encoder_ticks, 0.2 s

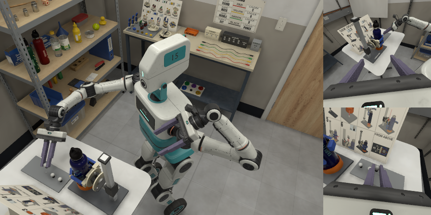R joints 80 26 -63 77 -102 58 -4, 680 -21 81, 52 59 -61, 75 -66 0, 17. L joints 83 122 1 135 -34 82 25, 218 264 286, 77 -27 -57, -34 -94 -1, 100. Torso joints 358. Base. Camera 561 775 1134, -39 -58 -72, -85 52 4
2960,2349,1334,2920,892,2704,2005,17,2994,3436,2054,3585,1658,2982,2328,100,358,0,0,2048

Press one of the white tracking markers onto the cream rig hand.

2990,2369,1339,3013,882,2745,2089,0,2994,3436,2054,3585,1658,2983,2328,100,358,0,0,2048
